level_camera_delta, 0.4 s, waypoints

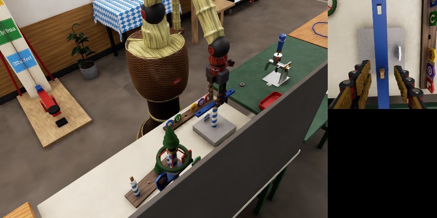R 162 785 850, 0 100 1, -62 -1 78, 42. Base. Camera 1012, -7 69 72, 99 10 0

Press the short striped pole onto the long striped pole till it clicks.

R490478493500500500504
